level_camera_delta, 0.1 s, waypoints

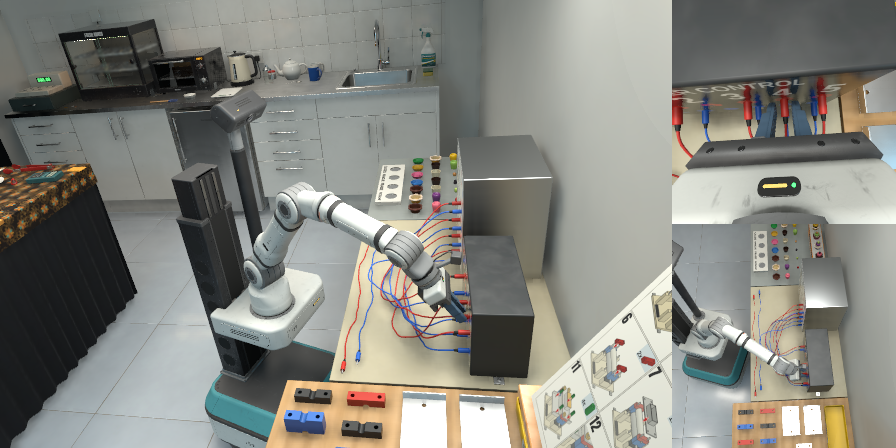R 215 793 915, 56 82 -9, -17 0 -99, 21. Base. Camera 909, -5 49 87, 99 11 0

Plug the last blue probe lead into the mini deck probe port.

R483484509500500499500 B500500500
